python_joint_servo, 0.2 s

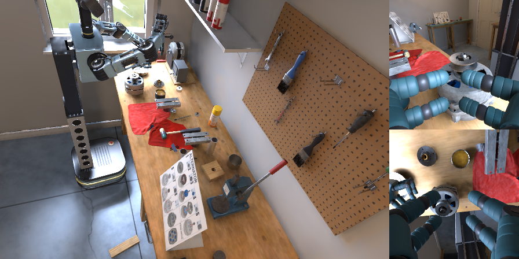R joints 113 10 -92 71 111 -99 164, 490 -3 387, 0 0 -100, -21 -98 0, 34, tips 19 -25 131, 19 25 131, -19 24 131, -19 -25 131. L joints 72 33 -112 47 -7 104 138, 427 152 166, -58 -81 -11, -81 59 -7, 11, tips 19 14 108, 19 -13 107, -19 -14 107, -19 13 107. Torso joints 858. Base. Camera -85 -1414 1281, 41 55 -72, 89 -42 19
right.servo_j([1.967, 0.179, -1.604, 1.246, 1.931, -1.727, 2.867])
right.gripper.move(0.034)
right.move_thumb(0.019, -0.025, 0.131)
right.move_index(0.019, 0.025, 0.131)
right.move_middle(-0.019, 0.024, 0.131)
right.move_ring(-0.019, -0.025, 0.131)
left.servo_j([1.249, 0.577, -1.959, 0.827, -0.125, 1.810, 2.412])
left.gripper.move(0.011)
left.move_thumb(0.019, 0.014, 0.108)
left.move_index(0.019, -0.013, 0.107)
left.move_middle(-0.019, -0.014, 0.107)
left.move_ring(-0.019, 0.013, 0.107)
torso.move(0.858)
base.move(0.000, 0.000, 0.000)

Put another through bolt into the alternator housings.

right.servo_j([1.967, 0.180, -1.604, 1.247, 1.931, -1.727, 2.868])
right.gripper.move(0.035)
right.move_thumb(0.019, -0.026, 0.132)
right.move_index(0.019, 0.026, 0.131)
left.servo_j([1.409, 0.610, -2.026, 0.887, -0.374, 1.764, 2.255])
left.gripper.move(0.014)
left.move_thumb(0.019, 0.015, 0.109)
left.move_index(0.019, -0.015, 0.109)
left.move_middle(-0.019, -0.015, 0.109)
left.move_ring(-0.019, 0.015, 0.109)
